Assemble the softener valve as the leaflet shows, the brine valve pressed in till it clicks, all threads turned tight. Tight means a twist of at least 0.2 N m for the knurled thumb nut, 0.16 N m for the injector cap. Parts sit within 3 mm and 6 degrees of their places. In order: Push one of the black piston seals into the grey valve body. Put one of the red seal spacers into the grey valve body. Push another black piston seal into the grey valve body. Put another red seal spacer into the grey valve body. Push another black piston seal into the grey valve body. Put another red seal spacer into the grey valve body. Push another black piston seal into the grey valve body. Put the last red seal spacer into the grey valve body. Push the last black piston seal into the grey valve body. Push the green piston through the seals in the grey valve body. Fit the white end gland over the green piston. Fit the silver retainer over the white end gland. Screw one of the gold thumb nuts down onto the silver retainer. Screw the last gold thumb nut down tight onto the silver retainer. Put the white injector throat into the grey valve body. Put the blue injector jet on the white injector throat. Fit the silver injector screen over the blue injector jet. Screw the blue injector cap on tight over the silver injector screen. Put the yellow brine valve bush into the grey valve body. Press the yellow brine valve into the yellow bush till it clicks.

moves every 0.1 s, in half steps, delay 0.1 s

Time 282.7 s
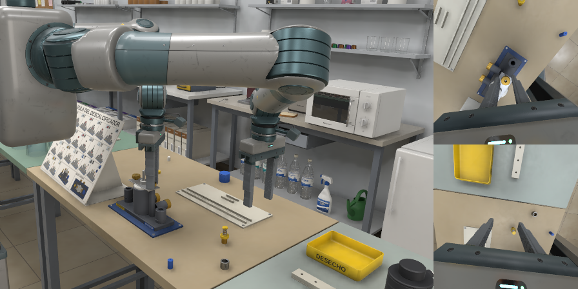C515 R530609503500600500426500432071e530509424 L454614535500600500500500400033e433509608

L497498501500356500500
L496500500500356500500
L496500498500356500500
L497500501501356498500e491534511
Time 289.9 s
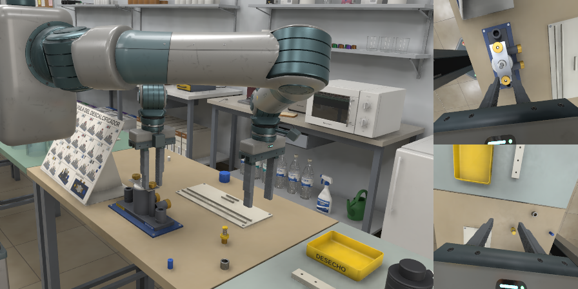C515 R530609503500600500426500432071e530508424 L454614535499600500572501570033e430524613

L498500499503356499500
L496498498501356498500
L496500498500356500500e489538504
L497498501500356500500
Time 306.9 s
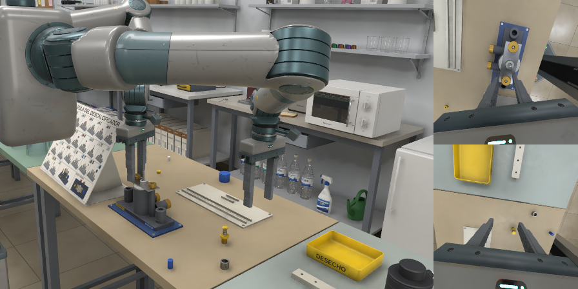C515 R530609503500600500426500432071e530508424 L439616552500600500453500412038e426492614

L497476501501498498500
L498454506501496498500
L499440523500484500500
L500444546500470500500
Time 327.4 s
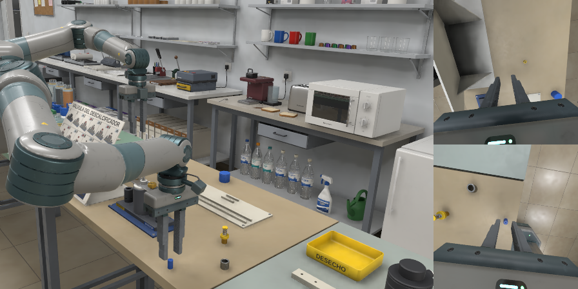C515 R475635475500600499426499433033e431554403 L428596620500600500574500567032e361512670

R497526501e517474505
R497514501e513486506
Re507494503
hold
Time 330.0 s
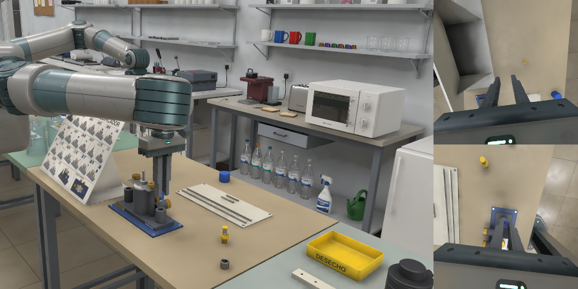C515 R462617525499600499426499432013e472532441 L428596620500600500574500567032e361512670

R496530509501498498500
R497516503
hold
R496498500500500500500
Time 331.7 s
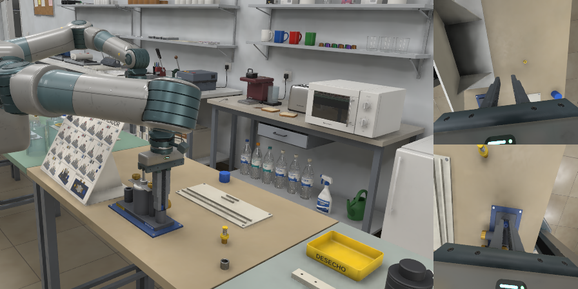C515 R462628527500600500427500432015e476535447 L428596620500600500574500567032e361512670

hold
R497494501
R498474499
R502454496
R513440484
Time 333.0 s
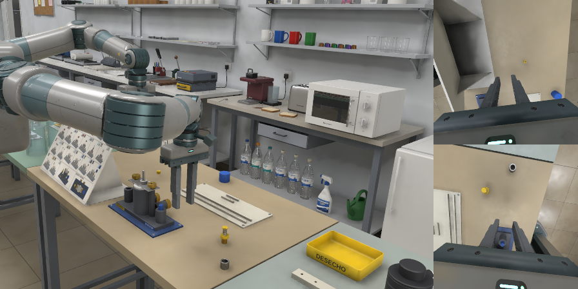C515 R481616507499600501427500432038e460539425 L428596619500600500574500567032e361512670

R586514406
R586522406
R583526409
R573536420
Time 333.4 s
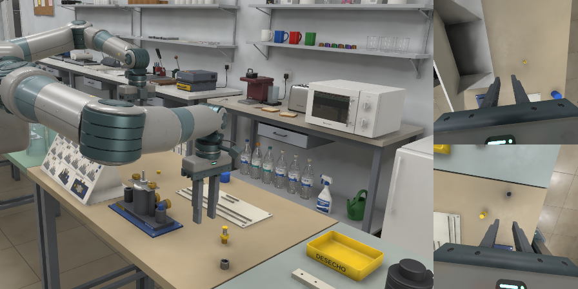C515 R496619491499600501427499432038e453542418 L428596620500600500574500567032e361512670

R561546435499502497500e496508498
R540552456
R521550476
R506532492
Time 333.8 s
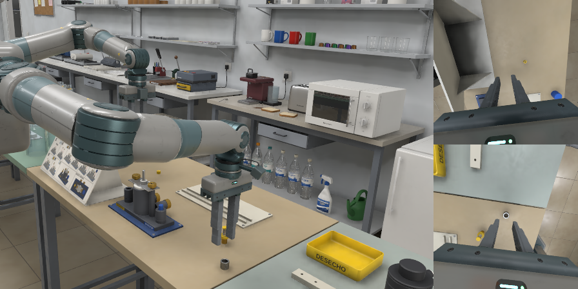C515 R508627479499600500426499433038e452543416 L428596620500600500574500567032e361513670

R499516497
hold
hold
hold
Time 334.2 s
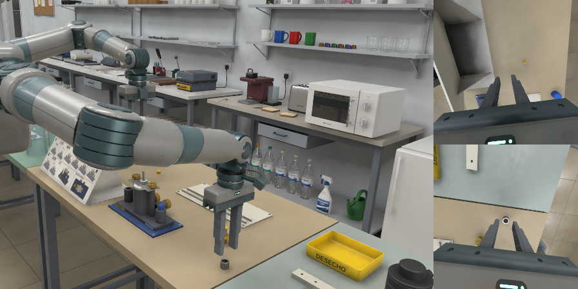C515 R509631477500600500426500433038e452543417 L428596620500600500574500567032e361513670

R497514501
R497532501
R497546501
R496548500
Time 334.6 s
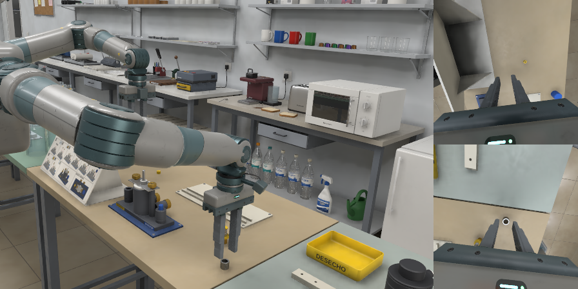C515 R509635478500600500426500433038e453543417 L428596620500600500574500567032e361513670

R496540500
R496530500
hold
hold
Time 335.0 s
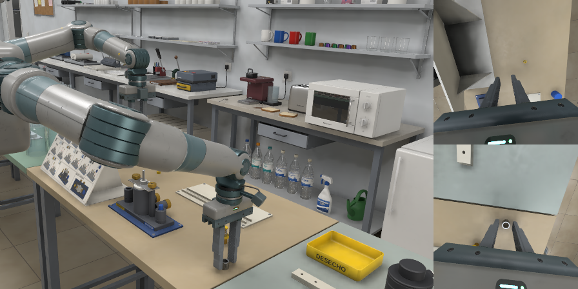C515 R509642478500600500426500433038e455543419 L428596620500600500574500567032e361513670

hold
R498498499500500500477
hold
hold
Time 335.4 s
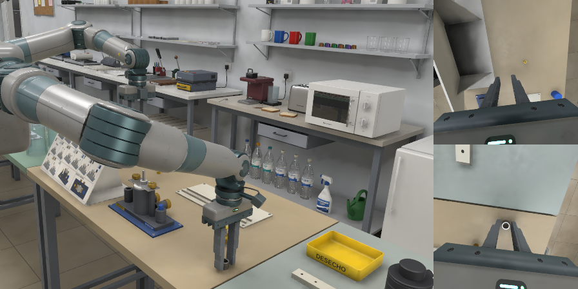C515 R509642478500600500426500433022e455543419 L428596620500600500574500567032e361513670

hold
hold
R497498501501500498493
R497498501501500498504
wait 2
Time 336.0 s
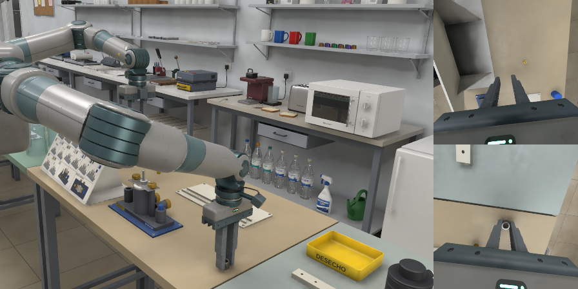C515 R509642478500600500426500433022e455543419 L428596620500600500574500567032e361513670

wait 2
R496476500
R491452505
R475430522
R458424541
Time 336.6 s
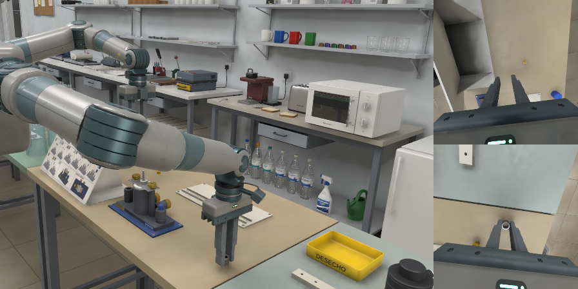C515 R508638478500600500426501433022e454543418 L428596620500600500574500567032e361513670

R438426563
R426434575
R416442584
R412448588499500502500
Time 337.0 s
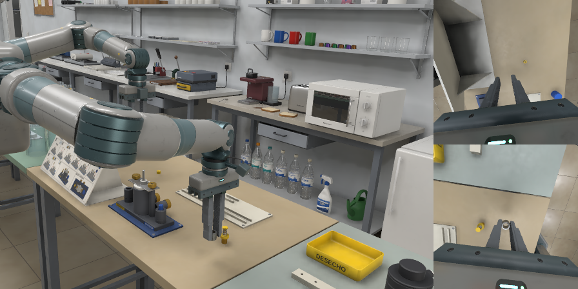C515 R499626488501600500426501433022e453542417 L428596620500600500574500567032e361513670

R411452590
R410458592e546480546
R409462591e551474554
R408466593e556468563 Le503498499
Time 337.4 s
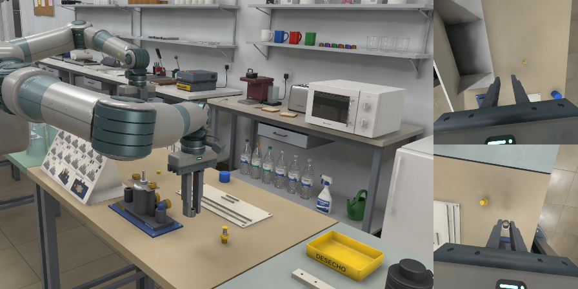C515 R484618504501600499426500433022e458540422 L428596620500600500574500567032e361512670

R408470593
R409476591
R417488582
R433508565
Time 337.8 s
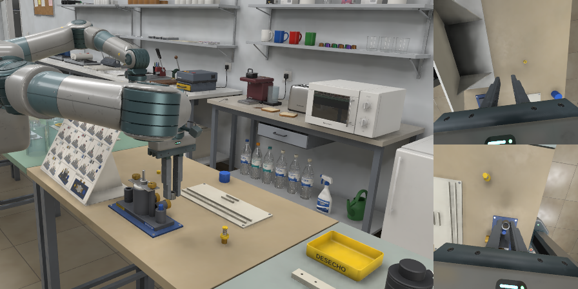C515 R469614519501600500426500433022e468535434 L428596620500600500574500567032e361512670

R456528542
R475538524
R487532510
hold
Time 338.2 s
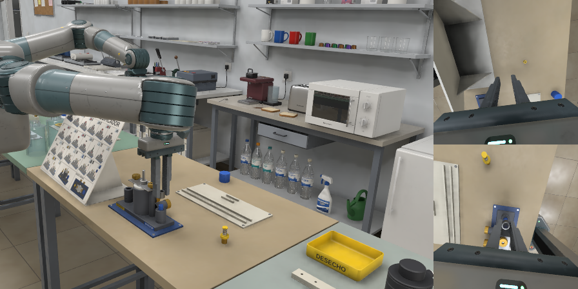C515 R462619527500600499426500433022e474533444 L428596620500600500574500567032e362512670

R496504500500498500500
hold
hold
R500508500
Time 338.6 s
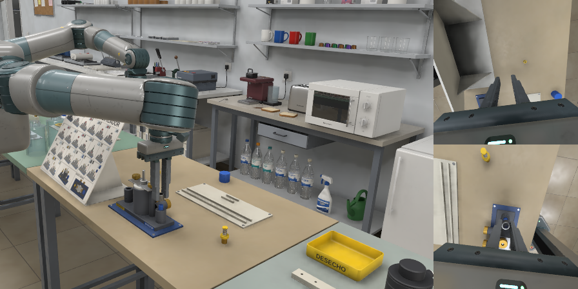C515 R461620527500600500427500432022e475534445 L428596620500600500574500567032e361512670

R502520501
R500528500
R500526500
R498524499
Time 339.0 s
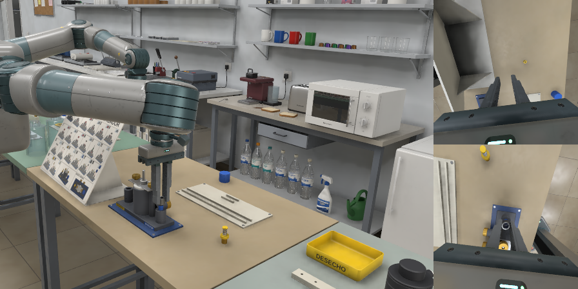C515 R462624527500600499427499432022e475535446 L428596620500600500574500567032e361512670

R498520499
R496514500
hold
hold
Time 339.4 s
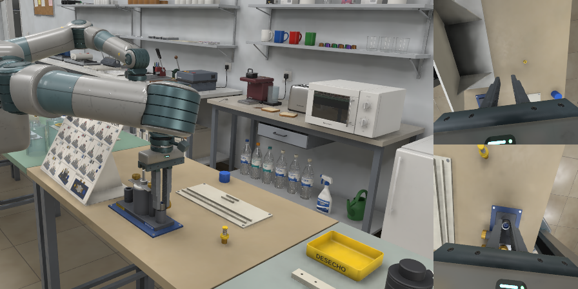C515 R462627527500600500427500432022e476536446 L428596620500600500574500567032e361512670

hold
R497498501500500500512
Re503492503
hold
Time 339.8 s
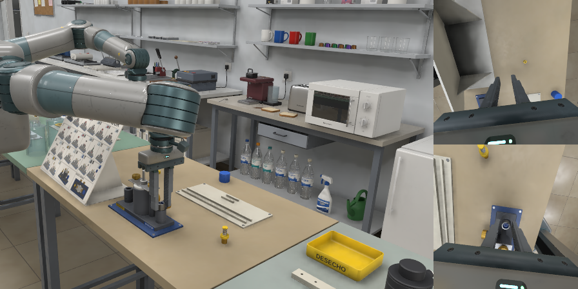C515 R462627527500600500427500432034e476537446 L428596620500600500574500567032e361512670

hold
R498484499
R497460501
R503430512
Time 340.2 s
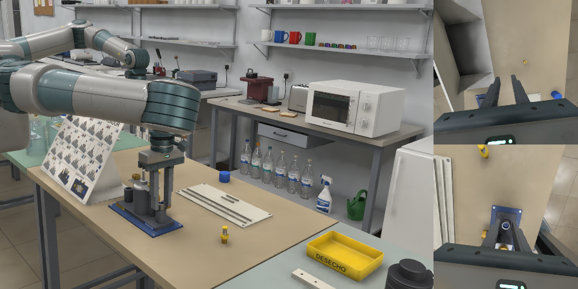C515 R462626527500600500427500432034e476536447 L428596620500600500574500567032e362512670

R513406532
R527406559
R543426588e535454585
R553456610500500500524e541456611
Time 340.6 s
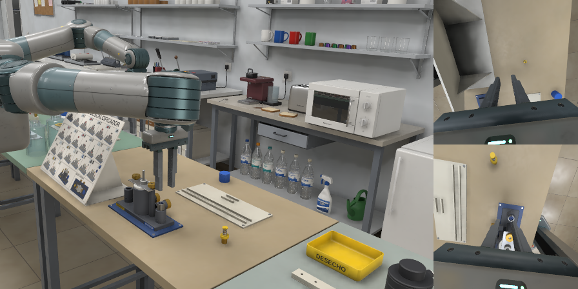C515 R465612533500600500427500432034e477531449 L428596619500600500574500567032e362512670

R559482621
R560498624
R560508624
R560512624501500498500
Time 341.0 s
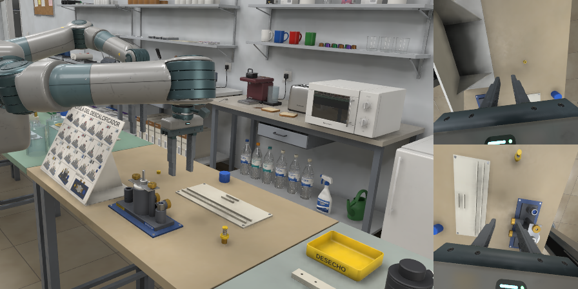C515 R476609553499600499427499432058e483525468 L428596620500600500574500567032e362512670

R562512624e519498628
R561512626e513498627
R561512626
R561512626
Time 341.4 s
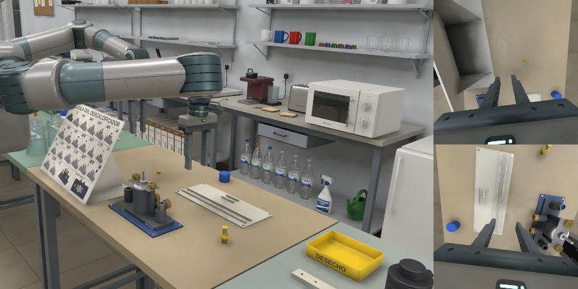C515 R486611574499600499427499432058e487524489 L428596620500600500574500567032e362512670

R562514624
R563514623
R563518623
R563520623
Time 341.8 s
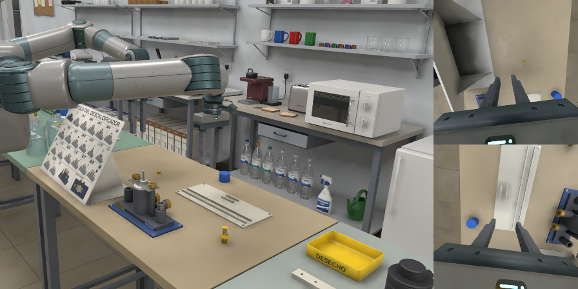C515 R497613596499600499427498432058e487527511 L428596620500600500574500567032e362512670

R561524622
R557530616
R552538603
R540548578
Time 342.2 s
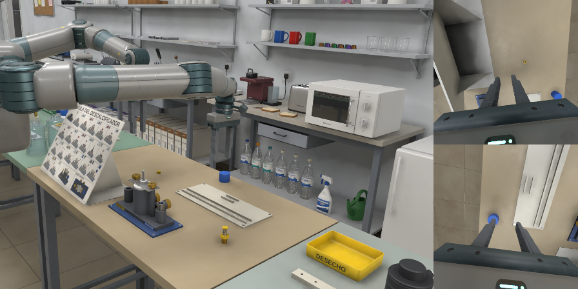C515 R508618617499600499427498432058e481533535 L428596620500600500574500567032e362512670

R525556548
R511548520
R504530502
R502510496 L499498497
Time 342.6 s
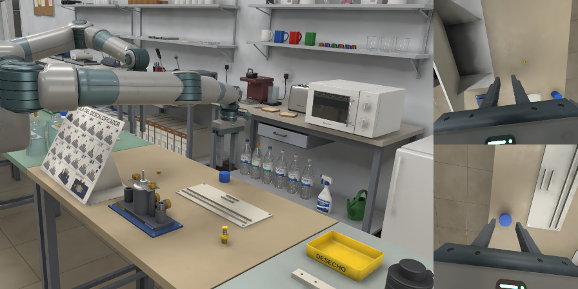C515 R512626625499600499427499432058e474542550 L428596620500600500574500567032e362512670

hold
hold
hold
R496516498
R497532497
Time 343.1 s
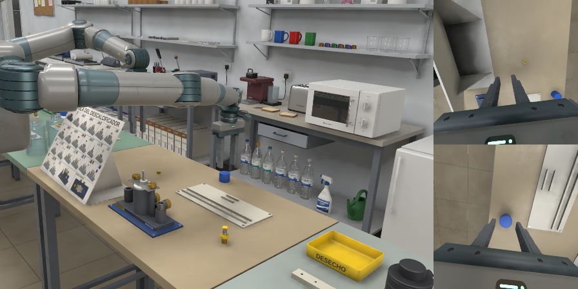C515 R512627625500600500427500432058e474543550 L428596620500600500574500567032e362512670

R497548497
R497548497
R497538497
R497528497
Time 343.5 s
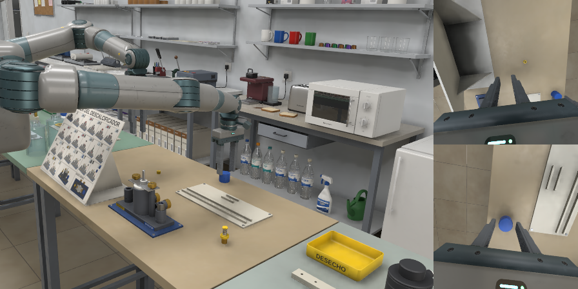C515 R512635625500600500427499432058e473547552 L428596620500600500574500567032e362512670

hold
R496504498
hold
R496498498500500500477
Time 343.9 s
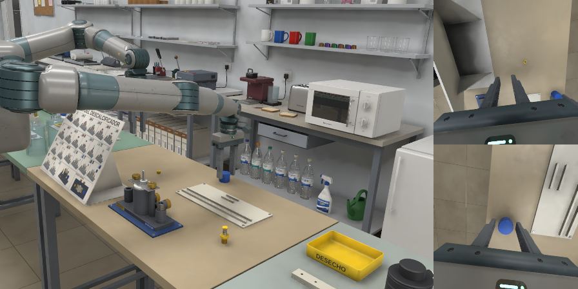C515 R513638625500600500427500432058e472549552 L428596620500600500574500567032e362512670

hold
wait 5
R497498497
R496498494
hold
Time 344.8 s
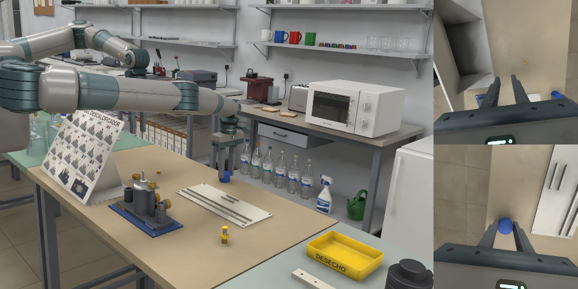C515 R513638625500600500427500432042e472550552 L428596620500600500574500567032e362512670

hold
hold
hold
R495474496 L510516513
R492448488501498498500 L523536527
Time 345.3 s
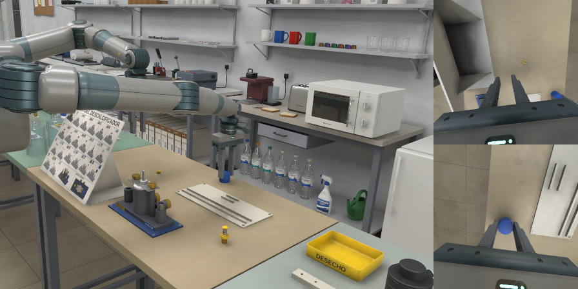C515 R512638625500600500427500432042e473549552 L428596620500600500574500567032e362512670

R480428465501492498500e534442445 L539564547
R468424438500484500500 L549582558
R452432410499476502500 L554596567
R444440391499472502500 L555602565
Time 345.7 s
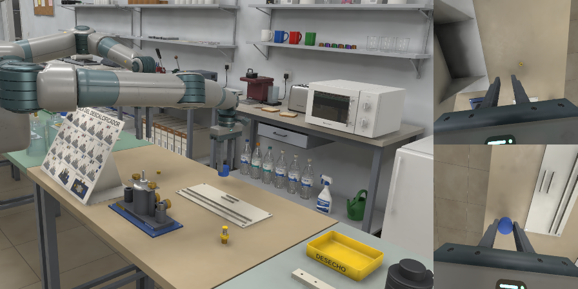C515 R510629620501600500429501429042e478541543 L434605626500600500574501567032e364519670

R438448380499470502500 L548608560
R435452377499468502500 L541608550
R434456376498468504500 L526594535
R434458376498468504500e514466382 L514574519
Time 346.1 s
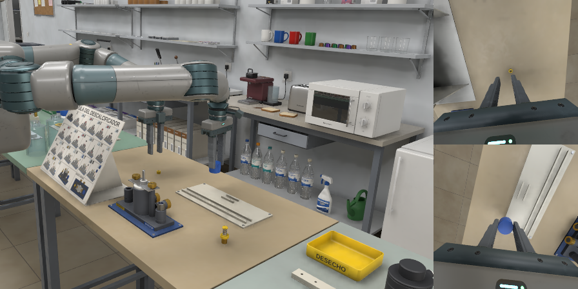C515 R501620602502600501442502418042e486531519 L443623637499600500574501567032e368532669

R434460374497468503500e507474381 L504544506501500498500
R434464374497468501500e501478385 L499520502
R434468374497466501500e497490381
R434472374499466502500e490490381
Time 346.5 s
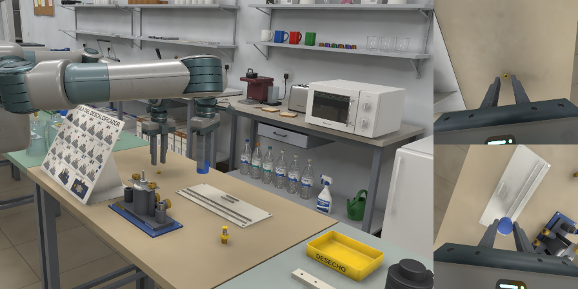C515 R490613581501600501459501409042e488526497 L445633639499600500574501567032e369539668

R434476374497466503500
R434476374497466501500 L498498499
R434478374497466501500
R433478373499466502500
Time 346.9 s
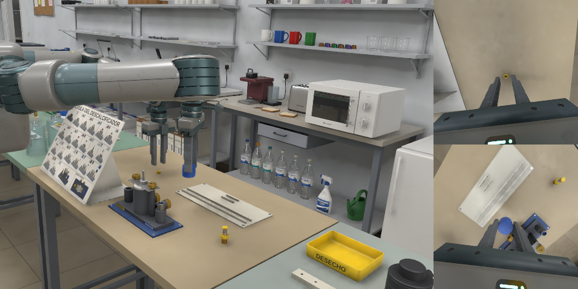C515 R480609559501600500477501403042e485525476 L445633639500600500574500567032e369539668

R433482371499468502500
R435486377497468501500e455516381
R445504394497472501500
R455524418497478501500
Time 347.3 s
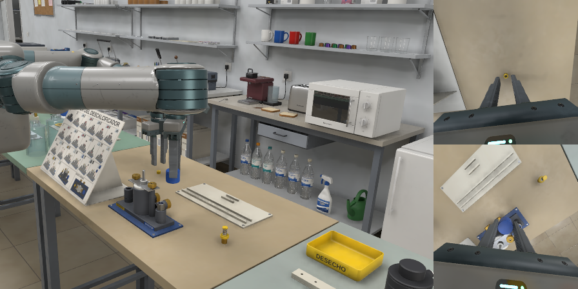C515 R469606538501600501496501400042e478528453 L445633639500600500574500567032e369539668

R472544449497486501500
R483552473
R493538491
hold
